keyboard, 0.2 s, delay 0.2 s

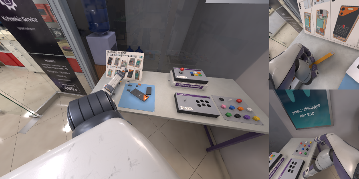R 475 255 65, 18 57 80, 98 -7 -18, 96, tips 15 -12 123, 21 106 124, 4 106 125, -13 107 122, -28 104 102. L -189 668 722, 5 100 7, 78 0 -63, 0, tips 18 -35 106, 18 -56 108, 7 -44 65, -9 -41 58, -21 -40 53. Base. Head 57 46. Camera 671, 0 72 69, 100 0 0

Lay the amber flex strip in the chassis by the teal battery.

L> a12 r14 s31 i1 q6 j1 x1
